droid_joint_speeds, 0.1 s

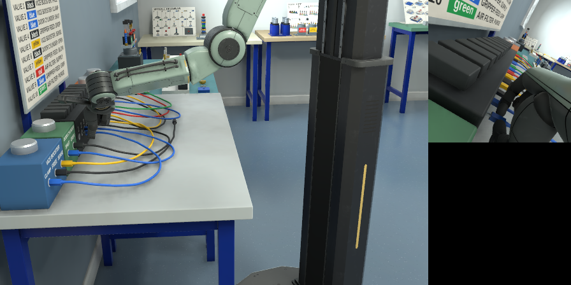R joints 7 20 61 -53 -79 108, 607 -244 898, 15 -28 -95, -21 -95 24, 0, tips 22 41 129, 26 67 132, 8 54 75, -14 52 67. Torso joints 828. Base. Camera 666 1139 1357, -29 -89 -35, -95 32 -1

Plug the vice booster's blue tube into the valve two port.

[0.01, 0.02, -0.03, 0.00, 0.01, 0.00, 1.00, 0.000, 0.000, 0.000, 0.000, 0.000, 0.000, 0.000, 0.000, 0.000, 0.000, 0.000, 0.000, 0.000, 0.000, 0.000, 0.00]
